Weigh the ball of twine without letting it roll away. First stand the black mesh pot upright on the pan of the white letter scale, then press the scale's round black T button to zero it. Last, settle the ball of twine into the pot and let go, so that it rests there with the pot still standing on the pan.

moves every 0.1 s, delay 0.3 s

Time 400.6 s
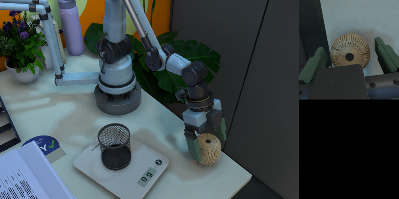C542 R542656366526592472426500432093

hold
hold
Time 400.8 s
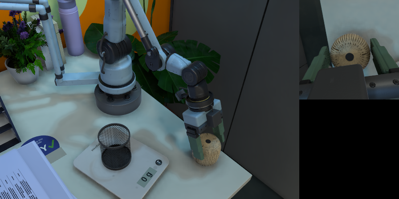C542 R542656366526592472426500432071

R499489500500502500500
R496477500500505500500
R487464499500509500500
R477456498500512500500
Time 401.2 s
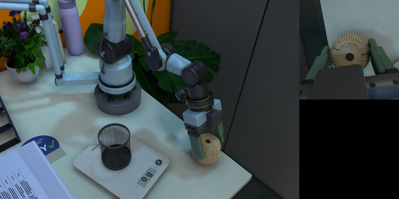C542 R542656366526592472426500432071

R463457497500513500500
R453464497500513500500
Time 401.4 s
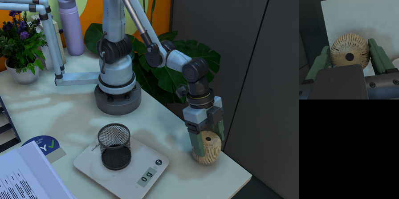C542 R541650366524592471424500436071

R446472496500512500500
R443477496499512500500
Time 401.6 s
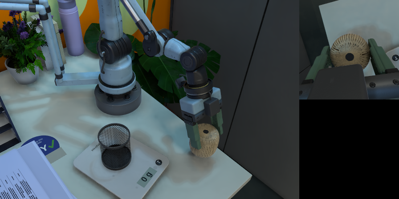C542 R537643366523593469420500440071

R441479496499512500500
R440480496500512500500
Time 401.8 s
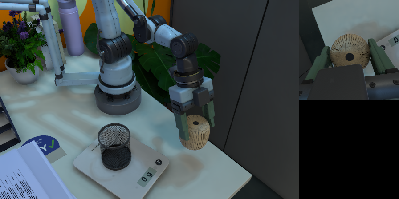C542 R529636365520593468415500448071

R440480495500511501500
R440482496500511501500
